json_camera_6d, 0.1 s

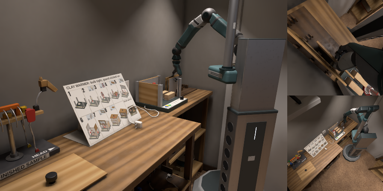R 246 -141 1788, -51 69 52, 68 69 -24, 5, tips 16 45 122, 23 63 100, 5 67 107. Base. Camera 471, 0 -96 -27
{"arm": {"position": [0.246, -0.141, 1.788], "rotation": [0.526, -0.226, 0.820, 0.679, 0.692, -0.244], "gripper": 0.005, "thumb": [0.016, 0.045, 0.122], "index": [0.023, 0.063, 0.100], "middle": [0.005, 0.067, 0.107]}, "base": [0.000, 0.000, 0.000]}

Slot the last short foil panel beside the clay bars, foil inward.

{"arm": {"position": [0.246, -0.141, 1.788], "rotation": [0.526, -0.227, 0.820, 0.679, 0.692, -0.244], "gripper": 0.000, "thumb": [0.020, 0.061, 0.113], "index": [0.023, 0.063, 0.100], "middle": [0.005, 0.067, 0.107]}, "base": [0.000, 0.000, 0.000]}
